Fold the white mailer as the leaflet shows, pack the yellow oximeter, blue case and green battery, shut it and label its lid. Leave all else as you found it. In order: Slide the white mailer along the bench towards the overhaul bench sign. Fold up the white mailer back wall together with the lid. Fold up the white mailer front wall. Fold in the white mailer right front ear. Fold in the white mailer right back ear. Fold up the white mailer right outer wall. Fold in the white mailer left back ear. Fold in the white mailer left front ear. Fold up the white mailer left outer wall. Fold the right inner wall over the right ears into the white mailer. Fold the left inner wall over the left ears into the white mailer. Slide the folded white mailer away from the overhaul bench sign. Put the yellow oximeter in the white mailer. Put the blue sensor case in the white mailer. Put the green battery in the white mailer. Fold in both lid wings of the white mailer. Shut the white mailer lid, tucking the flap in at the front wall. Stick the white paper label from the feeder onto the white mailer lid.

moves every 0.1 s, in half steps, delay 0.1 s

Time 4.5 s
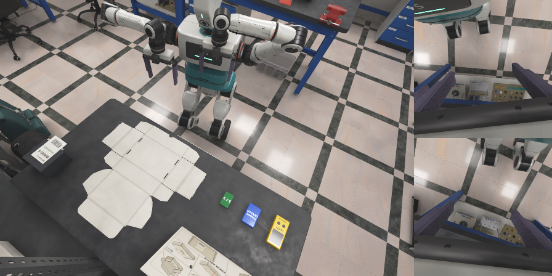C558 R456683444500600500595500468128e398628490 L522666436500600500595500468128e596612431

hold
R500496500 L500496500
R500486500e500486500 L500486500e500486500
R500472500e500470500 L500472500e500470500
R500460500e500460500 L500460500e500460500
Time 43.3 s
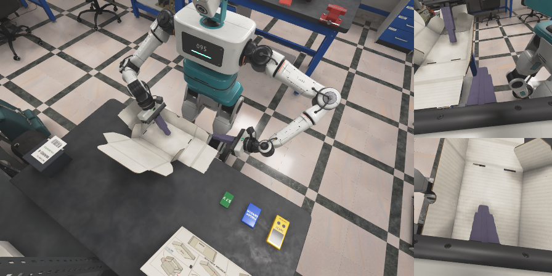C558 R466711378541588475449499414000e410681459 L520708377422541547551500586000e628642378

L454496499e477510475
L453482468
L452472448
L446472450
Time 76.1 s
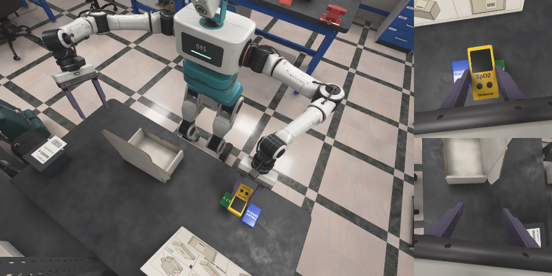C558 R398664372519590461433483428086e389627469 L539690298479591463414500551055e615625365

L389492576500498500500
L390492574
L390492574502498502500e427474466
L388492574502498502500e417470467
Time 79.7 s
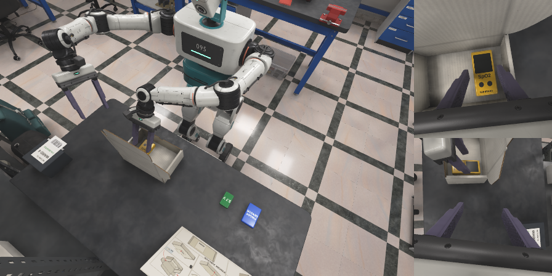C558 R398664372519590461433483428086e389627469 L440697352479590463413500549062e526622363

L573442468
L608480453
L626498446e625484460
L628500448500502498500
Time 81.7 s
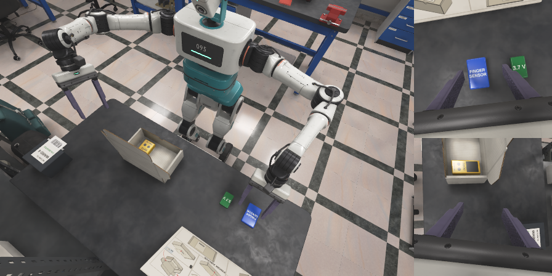C558 R399664372519590461433483428086e389627469 L558697284477591465416499554085e618628368

hold
hold
hold
hold
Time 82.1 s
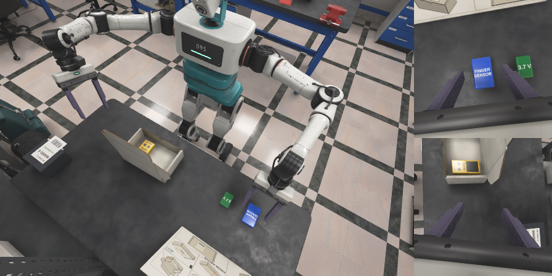C558 R398664372519590461433483428086e389627469 L559697283477591465416500554085e618629368

hold
L498500500
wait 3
L500528500
L502554498
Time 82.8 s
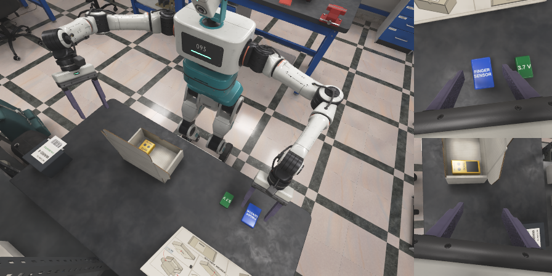C558 R398664372519590461433483428086e389627469 L558698283477591464416500554085e618629367

L504564496500498500500
L502558496498498502464e492508494
L502534498e496498498
Re500494504 L500510500500500500500e498496500
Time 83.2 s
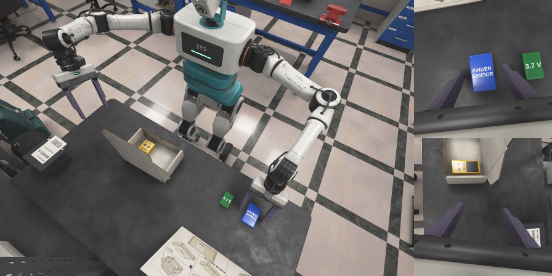C558 R398664372519590461433483428086e389627469 L559711283477591464415500553085e616631366

Le500502500
L500500500
hold
hold
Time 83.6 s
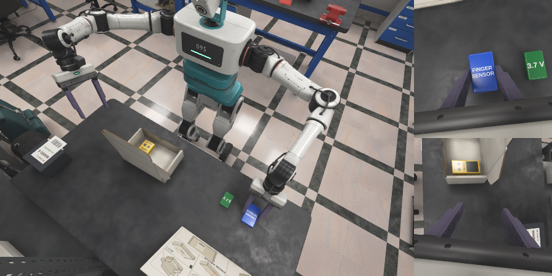C558 R398664372519590461433483428086e389626470 L559711283478591464415500553054e616631366

hold
L500492500500500500494
L498452502
L490410506
L461412529
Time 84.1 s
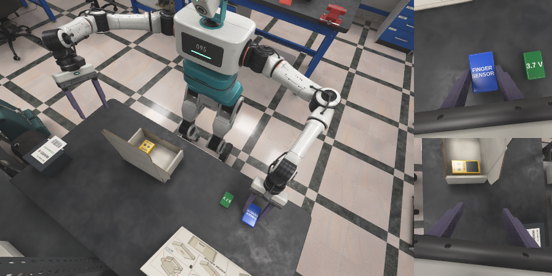C558 R398664372519590461433483428086e389626470 L559707283477591464415500553054e617630367

L428436552500498500500
L404462567500496500500
L394480575e473478481
L389488578502498500500e459476473
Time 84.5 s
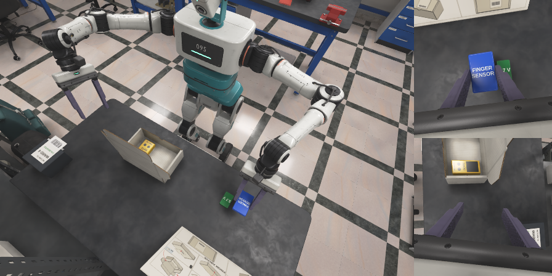C558 R398664372519590461433483428086e389626470 L542692295478590463414500551054e614625365

L389488578e447476468
L389490578502498500500e437476466
L391490577e427476466
L389490576500498502500e415474467
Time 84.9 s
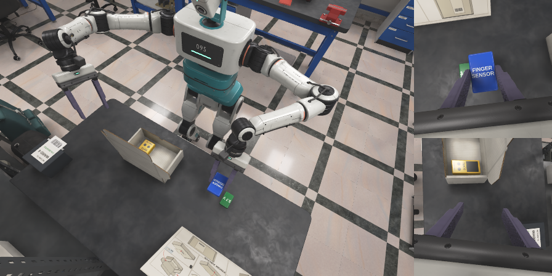C558 R398664372519590461433483428086e389626470 L517689312479591463413501550054e601620358

L388492572e407474471
L390494566
L392498563
L394500559
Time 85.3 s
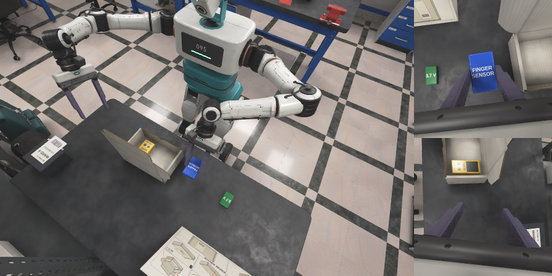C558 R398664372519590461433483428086e389626470 L493688327479591463413500549054e578615352

L392502557500500500500
L392502555e382490508
L398504551
L437500532500500502500
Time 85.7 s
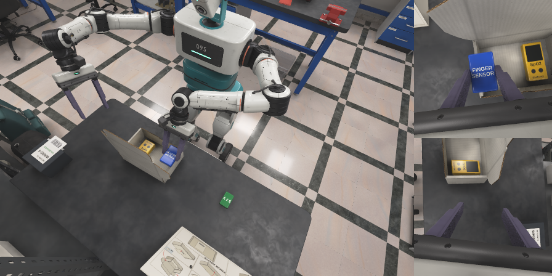C558 R398664372519590461433483428086e389626470 L469688340480591463413501549054e553614353

hold
hold
L502500498
hold
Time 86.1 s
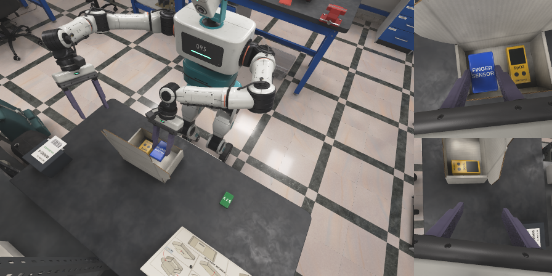C558 R399664372519590461433483428086e389626470 L464688342479591463413500549054e551614354

hold
L496532488
L491566480
L492584486
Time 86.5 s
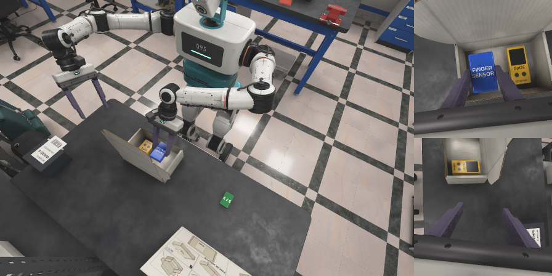C558 R399664372519590461433483428086e389626470 L463693341480591463413500549054e549618353

L498582494
L500564500
L500542502500500500510
L500518502500500500508
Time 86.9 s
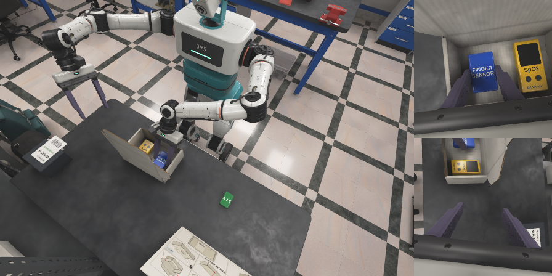C558 R398664372519590461433483428086e389626470 L463708339480591463413500549054e547625353

L500504500
hold
hold
hold
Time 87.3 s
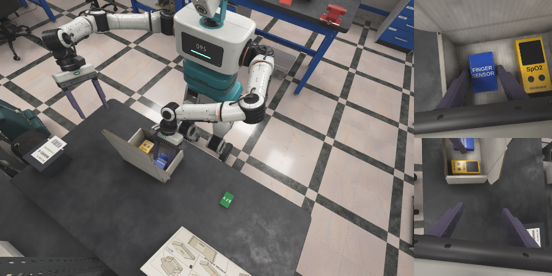C558 R398664372519590461433483428086e389626470 L463710340480591463413500549062e547626352

L500492500
L500456500e506470502
L502416500500500500530e516450503
L508398498500502500500e524446503
